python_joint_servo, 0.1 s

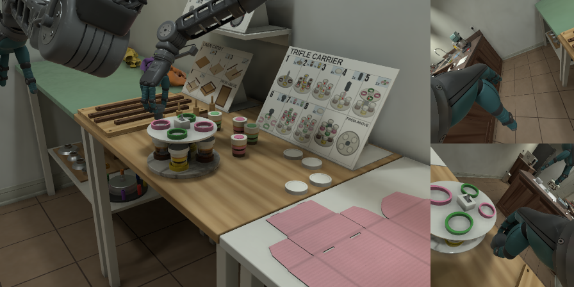R joints 38 31 -59 51 98 -58 -93, 524 -233 133, 1 0 -100, 5 100 0, 32, tips 15 21 124, 24 68 125, 6 68 125, -10 42 57. L joints 28 15 -32 82 9 -66 31, 632 148 282, 0 0 -100, -100 0 0, 96, tips 15 12 123, 21 -106 124, 4 -106 125, -13 -107 122. Torso joints 768. Base. Camera -246 750 551, 46 -79 -40, -87 -50 -1
right.servo_j([0.662, 0.550, -1.027, 0.891, 1.713, -1.009, -1.631])
right.gripper.move(0.032)
right.move_thumb(0.015, 0.021, 0.124)
right.move_index(0.024, 0.068, 0.125)
right.move_middle(0.006, 0.068, 0.125)
right.move_ring(-0.010, 0.042, 0.057)
left.servo_j([0.487, 0.266, -0.561, 1.424, 0.149, -1.151, 0.540])
left.gripper.move(0.096)
left.move_thumb(0.015, 0.012, 0.123)
left.move_index(0.021, -0.106, 0.124)
left.move_middle(0.004, -0.106, 0.125)
left.move_ring(-0.013, -0.107, 0.122)
torso.move(0.768)
base.move(0.000, 0.000, 0.000)

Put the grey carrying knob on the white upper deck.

right.servo_j([0.748, 0.521, -1.068, 0.862, 1.689, -1.252, -1.849])
right.gripper.move(0.018)
right.move_thumb(0.018, 0.051, 0.115)
right.move_index(0.022, 0.054, 0.121)
right.move_middle(0.006, 0.055, 0.120)
right.move_ring(-0.011, 0.043, 0.056)
